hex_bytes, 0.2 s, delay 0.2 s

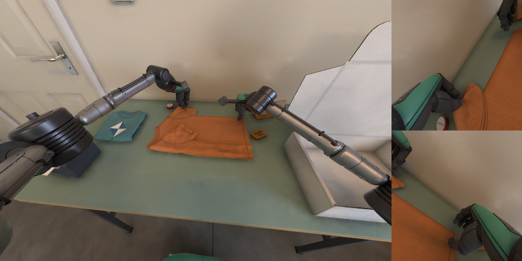R 179 386 485, 4 97 25, 10 -25 96, 35, tips 15 22 124, 21 72 125, 4 72 125, -13 72 122, -28 74 109. L -66 397 566, 0 100 2, -56 1 -83, 0, tips 14 -41 125, 20 -53 126, 2 -49 125, -12 -47 122, -28 -49 109. Base. Head 7 33. Camera 425, -2 71 71, 100 2 0

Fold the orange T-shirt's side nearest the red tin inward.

800800800800800800A2C80080080080080080080080080080080080080080080082785277A84A7EA78DFFF800800800800800800800800800800800800800800800800800800800800
